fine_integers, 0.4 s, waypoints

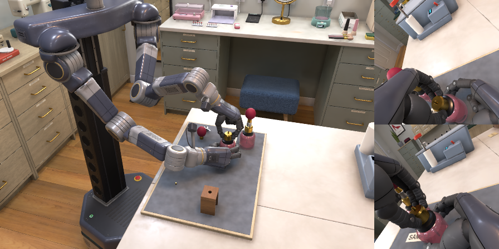R 606 44 54, -21 90 -38, 97 23 0, 50, tips 15 14 124, 25 80 125, 7 79 125, -10 43 56, -22 41 51. L 603 49 106, 1 1 -100, -81 -58 -1, 23, tips 15 -28 124, 24 -66 125, 6 -66 125, -10 -40 66, -22 -39 59. Base. Camera 1031 -755 767, -50 66 -56, 80 60 -1
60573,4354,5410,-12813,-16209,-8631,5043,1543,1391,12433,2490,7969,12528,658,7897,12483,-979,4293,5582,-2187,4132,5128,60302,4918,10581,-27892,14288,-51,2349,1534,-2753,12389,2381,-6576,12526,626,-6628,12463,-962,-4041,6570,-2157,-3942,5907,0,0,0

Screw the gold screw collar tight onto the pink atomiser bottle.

60563,4368,5448,-12806,-16211,-8640,3573,2011,5908,10930,2198,5510,11943,463,5597,11682,-996,4229,5621,-2142,4111,5193,60283,5051,10530,-23464,20802,-29,656,1691,-4814,11746,2221,-5420,12214,630,-5686,12136,-958,-4041,6062,-2043,-3941,5575,3,-4,1
